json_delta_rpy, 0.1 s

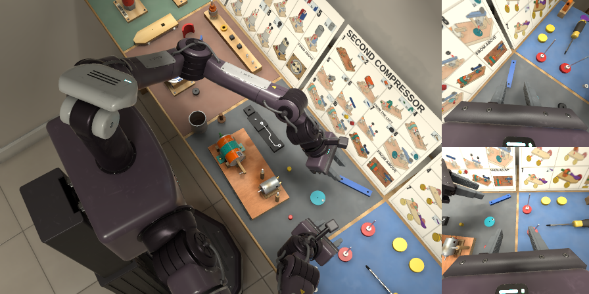R 430 -276 147, 63 11 -77, 17 -98 0, 55. L 563 -135 115, 35 -47 -81, -80 -60 0, 36. Base. Camera 99 -461 1516, 14 37 -92, 87 -49 -7

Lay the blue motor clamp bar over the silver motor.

{"left": {"position": {"x": 7.6, "y": -2.8, "z": -10.8}, "rotation": {"roll": -0.3, "pitch": -0.5, "yaw": -1.9}}}
